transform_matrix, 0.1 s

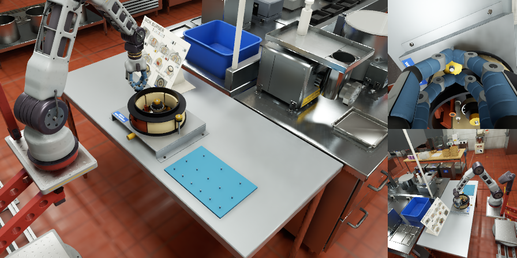R 739 142 147, -1 1 -100, 94 -33 -1, 0, tips 20 -4 147, 18 5 146, -18 8 147, -18 -2 144. Base. Camera 31 -988 1012, 52 55 -65, 74 -67 3
matrix: 0.330 0.944 -0.007 0.739 0.944 -0.330 0.007 0.142 0.004 -0.009 -1.000 0.147; gripper: 0.000; thumb: 0.020 -0.004 0.147; index: 0.018 0.005 0.146; middle: -0.018 0.008 0.147; ring: -0.018 -0.002 0.144
base: 0.000 0.000 0.000

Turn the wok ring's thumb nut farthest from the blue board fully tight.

matrix: 0.403 0.915 -0.001 0.739 0.915 -0.403 0.001 0.143 0.001 -0.001 -1.000 0.148; thumb: 0.018 0.019 0.133; index: 0.018 -0.024 0.127; middle: -0.018 -0.025 0.126; ring: -0.018 0.024 0.128
